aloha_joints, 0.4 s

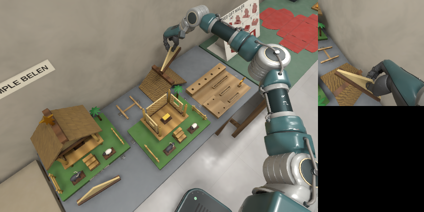R joints 103 63 -102 52 107 -57 -20, 646 -517 292, 0 0 -100, 100 10 0, 3, tips 15 36 124, 24 54 126, 6 55 126, -10 41 58, -21 39 53. Torso joints 740. Base. Camera 281 79 897, 31 -41 -86, -82 -58 -2
[1.794, 1.094, -1.783, 0.907, 1.862, -1.002, -0.350, 0.03, 0.015, 0.036, 0.124, 0.024, 0.054, 0.126, 0.006, 0.055, 0.126, -0.010, 0.041, 0.058, -0.021, 0.039, 0.053, 0.740, 0.000, 0.000, 0.000]

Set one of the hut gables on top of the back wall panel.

[1.786, 1.089, -1.779, 0.890, 1.872, -1.003, -0.363, 0.00, 0.017, 0.051, 0.119, 0.022, 0.047, 0.123, 0.005, 0.047, 0.122, -0.010, 0.041, 0.058, -0.020, 0.038, 0.054, 0.740, -0.007, 0.012, 0.042]
